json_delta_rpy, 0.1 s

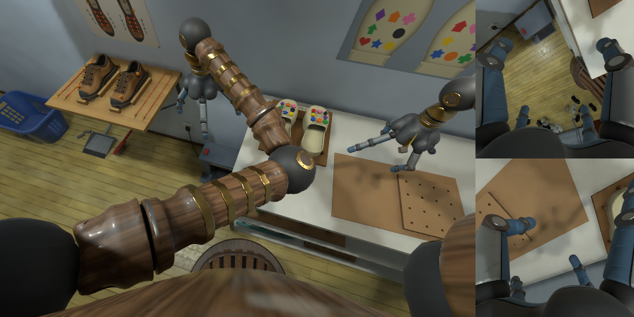R 507 -536 201, 0 0 -100, 100 2 0, 106, tips 0 -63 179, 146 0 158, 0 63 178, -143 0 160. L 633 127 258, 0 0 -100, 0 -100 0, 195, tips 0 110 179, 110 0 179, 0 -110 179, -110 0 179. Base. Camera 102 -3 856, 48 2 -87, 4 -100 0

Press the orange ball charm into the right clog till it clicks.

{"done": true}
